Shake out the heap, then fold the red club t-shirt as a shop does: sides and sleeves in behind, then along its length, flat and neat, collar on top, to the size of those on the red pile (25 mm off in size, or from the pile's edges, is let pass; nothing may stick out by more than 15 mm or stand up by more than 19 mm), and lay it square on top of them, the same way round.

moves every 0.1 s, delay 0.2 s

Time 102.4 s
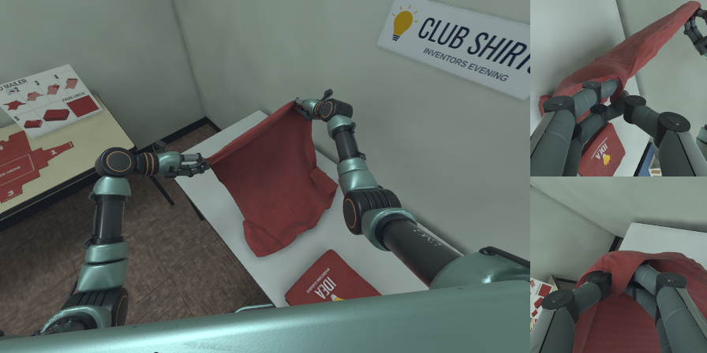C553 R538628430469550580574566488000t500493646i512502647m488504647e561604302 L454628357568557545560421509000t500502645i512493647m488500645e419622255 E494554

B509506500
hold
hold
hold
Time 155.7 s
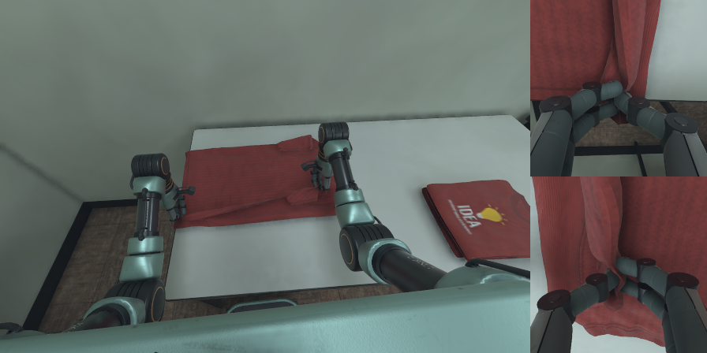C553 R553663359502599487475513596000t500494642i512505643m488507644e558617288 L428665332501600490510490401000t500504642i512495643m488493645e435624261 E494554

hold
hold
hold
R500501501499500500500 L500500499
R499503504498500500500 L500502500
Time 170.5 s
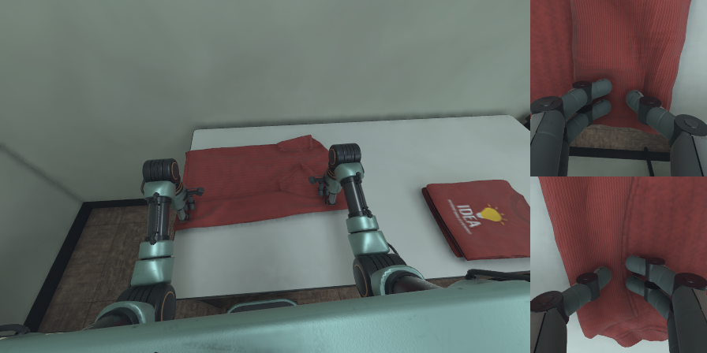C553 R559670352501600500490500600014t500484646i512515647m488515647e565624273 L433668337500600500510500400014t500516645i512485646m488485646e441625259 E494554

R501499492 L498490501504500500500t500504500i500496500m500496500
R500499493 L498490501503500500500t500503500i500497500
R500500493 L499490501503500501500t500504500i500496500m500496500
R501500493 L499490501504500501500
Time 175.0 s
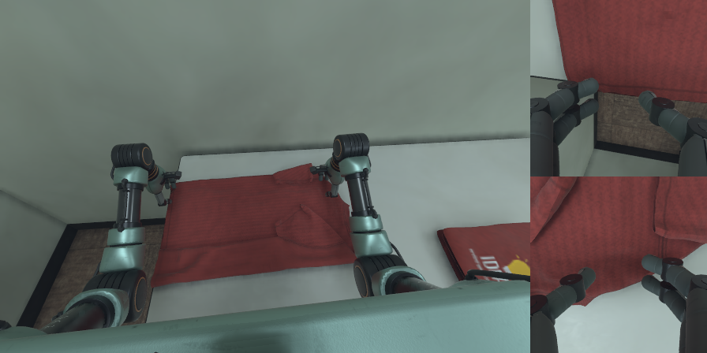C553 R557657356499599513490487599046t500468646i512531647m488531647e565624272 L417658349499599514510514401040t500529645i512472647m488472647e425621264 E494554

hold
R492503508499501500500 L501503509498500500500
R484507516499502500500t500501500m500499500 L502506519496500500500t500499500i500501500m500501500
R479509521498502500500 L502507525495500499500i500501500
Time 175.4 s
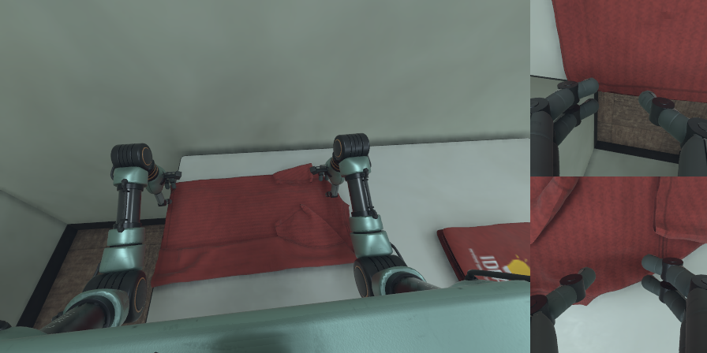C553 R557657356499599513490487599046t500468646i512531647m488531647e565624273 L417658349499599514510514401040t500529645i512472647m488472647e426621265 E494554

R480509520498502500500 L501508524496500499500i500501500
R480508520499502500500 L502507523496500500500i500499500
R481508518499503500500i500499500 L503506522496500500500i500500501
R481508518499503500500 L503506522496500500500i500500501
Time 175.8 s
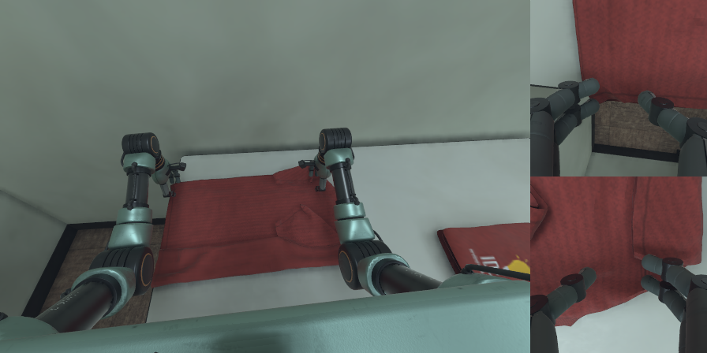C553 R549661364499599510493490599045t500469646i512531647m488531647e557621280 L418662359500600507510506401038t500528645i512473647m488473647e428616275 E494554

R482508518499502500500 L502507521496500500500i500501500
R489508512499501500500 L501508514
R495508505 L501508506i500500499
R500509501 L501508500500500500500
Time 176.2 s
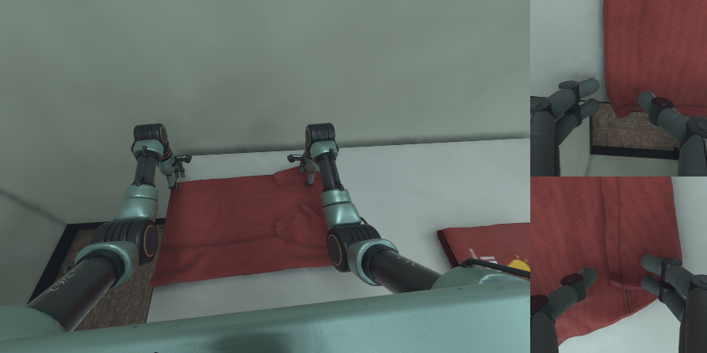C553 R541665372500600508497492600045t500469646i512530647m488530647e551616288 L419665368500600500510500400038t500528645i512473647m488473647e430607288 E494554

R501509500 L500508499
R501509501 L500508500
R500508502 L500509501
R500505501
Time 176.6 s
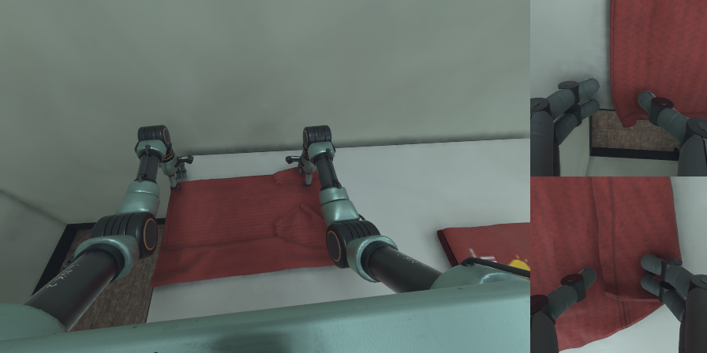C553 R541669373500600508497492600045t500469646i512530647m488530647e551615290 L419669369500600500510500400038t500528645i512473646m488473647e430605291 E494554

hold
hold
hold
R500500498501500500500t500501500i500499500m500499500
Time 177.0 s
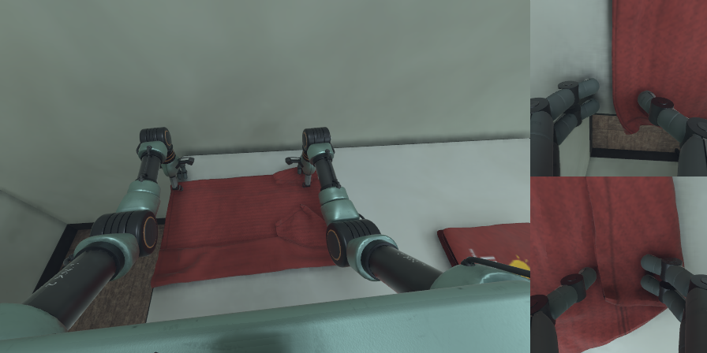C553 R541671374500600508497492600045t500469646i512530647m488530647e551615290 L419671370500600500510500400038t500528645i512473646m488473647e431604291 E494554

R501500497t500509498i500493499m500493499
R501499496501501500500t500520494i500485496m500484496 L500499499
R501499496501501500500t500530488i500476492m500476492
R500499497501500500500t500527488i500477492m500477492
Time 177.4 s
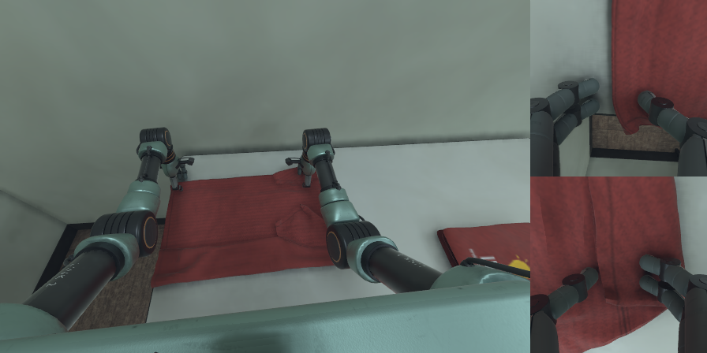C553 R541671373500600509497491600037t500473645i512527646m488527646e551615289 L419671370500600500510500400038t500528645i512473646m488473647e431604291 E494554

R500499497501500500500t500515494i500486496m500486496
R500499497502500500500t500502502i500495501m500496501
R500499496t500499504i500499502m500498502
R500499496502500500500t500495504i500502502m500502502
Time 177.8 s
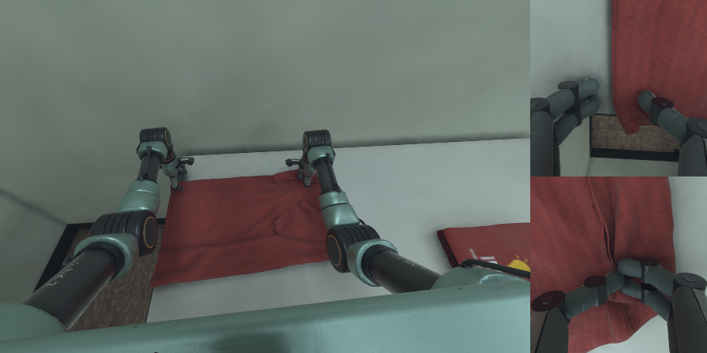C553 R541671372500599510498490599000t500496637i512507641m488508641e551616287 L419671370500600500510500400038t500528645i512473646m488473647e431604291 E494554

R501499497t500490505i500507503m500506503
R501500497502500500500t500486505i500510503m500509503
R501499496t500490505i500507503m500506503
R500499496502500500500t500493504
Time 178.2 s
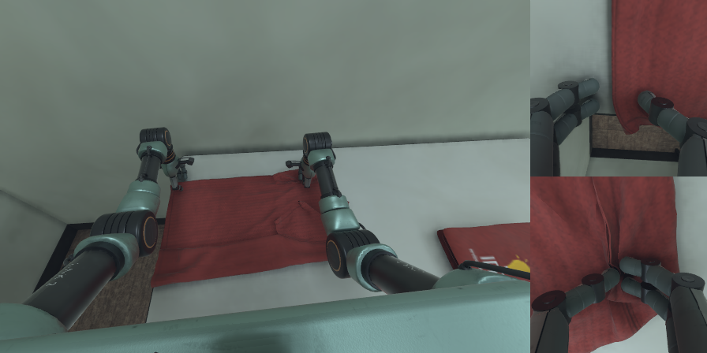C553 R541671372500599513498487599004t500490642i512511644m488511645e551618285 L419671370500600500510500400038t500528645i512473646m488473647e431604291 E494554

R500499497502500500500t500500502i500499501m500499501
R500500496503500500500t500510496i500492498m500492497
R501500495503500500500t500522490i500483494m500483493
R501500496503500500500t500528484i500478490m500477489
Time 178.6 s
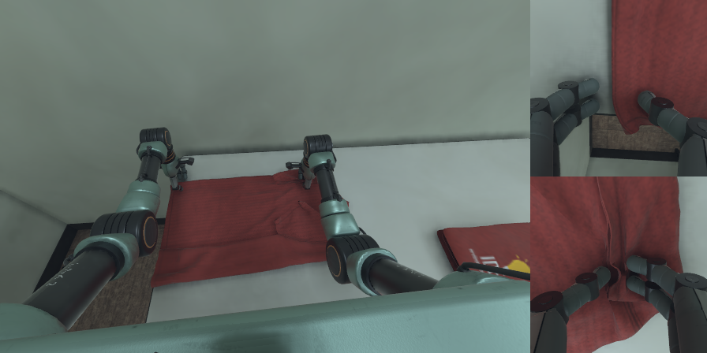C553 R541671371500599516497484599015t500484646i512515646m488515647e550619283 L419671370500600500510500400038t500528645i512473646m488473647e431604291 E494554

R500499497504500501500t500521488m500482492
R500499496505500501500t500519489i500484492m500483492
R500499495505500500500m500483492
R500500495506500500500t500519488i500484492m500482491
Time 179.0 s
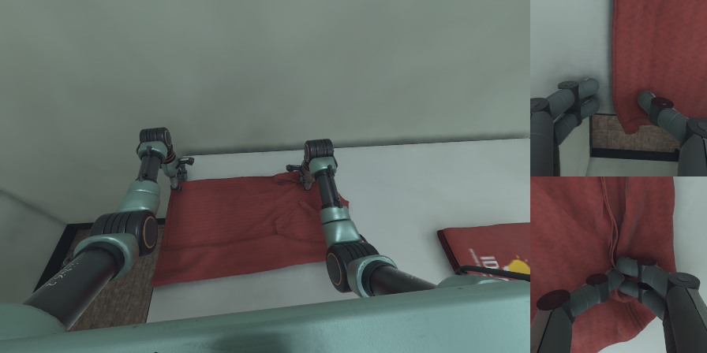C553 R541671369500598520498480598000t500496641i512506643m488507643e550621279 L419671370500600500510500400038t500528645i512473646m488473647e431604291 E494554

R500500496507500500500
R501500497505500500500t500519488
hold
hold
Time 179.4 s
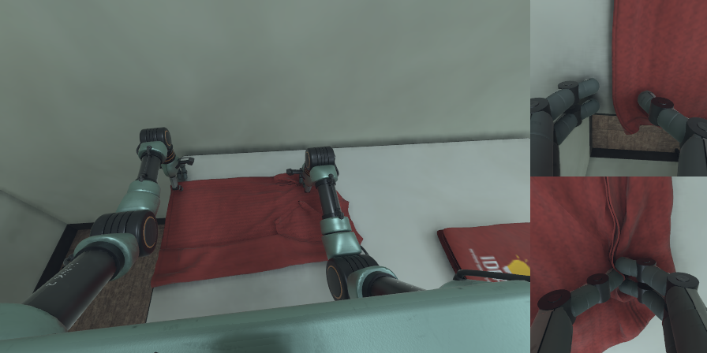C553 R541671368499596528498472596000t500496641i512505643m488507644e550624273 L419671370500600500510500400038t500528645i512473646m488473647e431604291 E494554

hold
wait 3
L501501499
L501502499
L500502499
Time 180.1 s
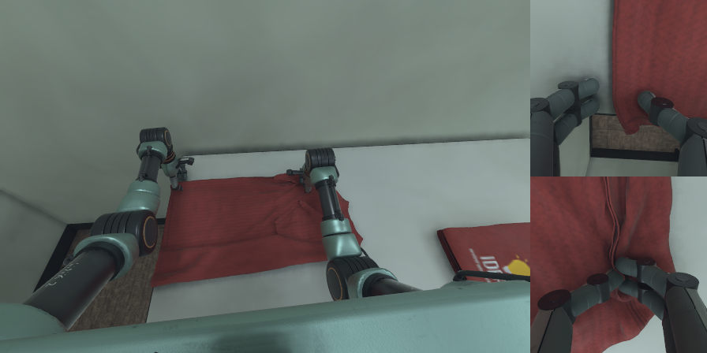C553 R541671368499595530498470595000t500496641i512505643m488507644e550624272 L419671370500600500510500400038t500528645i512473646m488473647e431604291 E494554

L500503499
hold
L501502499
hold
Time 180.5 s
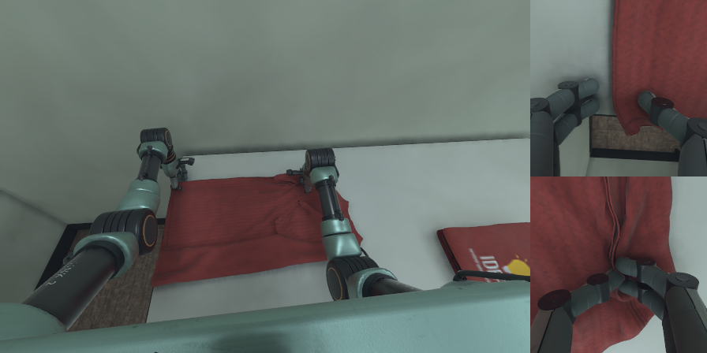C553 R541671368499595530498470595000t500496641i512505643m488507644e550624272 L419672370500600500510500400038t500528645i512473646m488473647e430603292 E494554

L500502498t500498500i500502500m500502500
L501502497t500490497i500508498m500508498
L501502496t500499500i500501500m500501500
L501501496t500490497i500507498m500508498
Lt500500502i500501501m500501501
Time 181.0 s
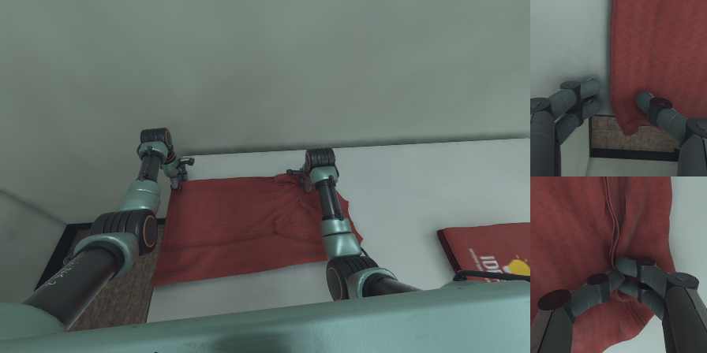C553 R541671368499595530498470595000t500496641i512505643m488507644e550624272 L419672370500600499510499400030t500524644i512477646m488477646e430604292 E494554

L500501496t500497500i500504500m500504500
Lt500489497i500510498m500510498
L500501496t500477490i500520493m500520493
L500501496t500474487i500522491m500522491
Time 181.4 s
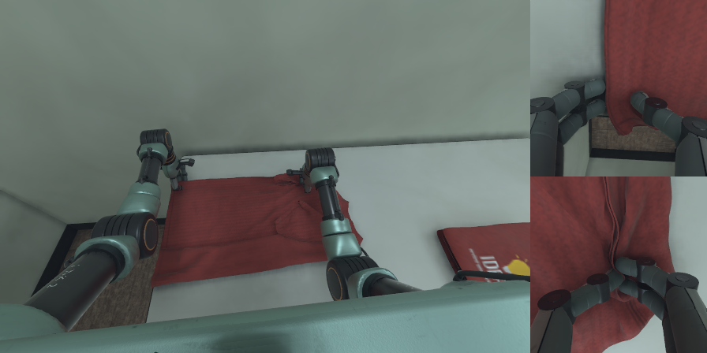C553 R541671368499595530498470595000t500496641i512505643m488507644e550624272 L419672369500600500510500400023t500520644i512480646m488480646e431605291 E494554

Lt500481491i500517493m500517493
L501500497t500488495i500512496m500512496
L501501497t500491497i500509497m500510497
L501502496t500487494i500513495m500513495
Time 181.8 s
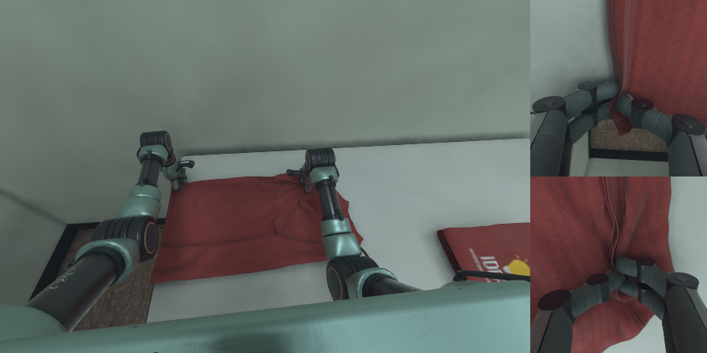C553 R541671368499595530498470595000t500496641i512505643m488507644e550624272 L419672368500600500510500400000t500505638i512493642m488493642e431606289 E494554

L500503496t500488494i500512495m500512495
L500503496t500484492i500515493m500515493
L501503495
L501503494t500484491i500516493m500517493
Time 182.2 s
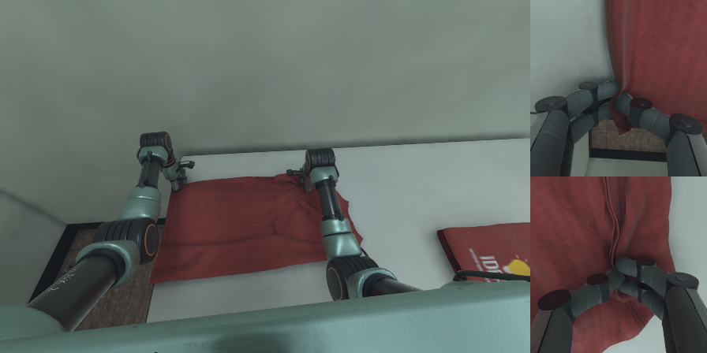C553 R541671368499595530498470595000t500496641i512505643m488507644e550624272 L419673367500600500510501400000t500505640i512492643m488493643e431607288 E494554

L501503494t500483490i500517492m500517492
L500503494m500518492
L500503494i500518492
hold
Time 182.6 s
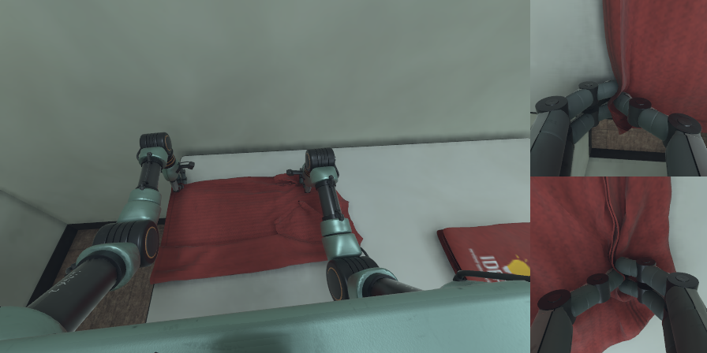C553 R541671368499595530498470595000t500496641i512505643m488507644e550624272 L419673367500600501510501400000t500504640i512492644m488493644e431608287 E494554

hold
L500503496t500482489m500518491
hold
Li500518491
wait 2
R500496497501500500500 L501500495500500500500
R500492495502500500500 L501498494
R500490494503500500500 L500496495501500500500
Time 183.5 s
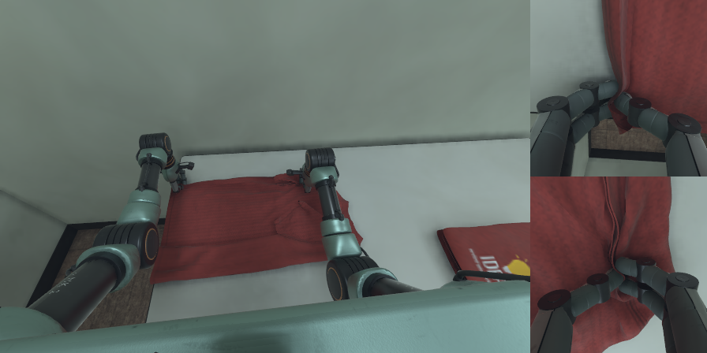C553 R541671368499595530498470595000t500496641i512505643m488507644e550624272 L419672366500600501510501400000t500504640i512493644m488493644e431608287 E494554

R501489494503501500500m500482491 L500493497
R501489494502501501500 L500493497501500500500
R501490494502501501500 L501493497501500500500
R501490494502500500500 L501493497
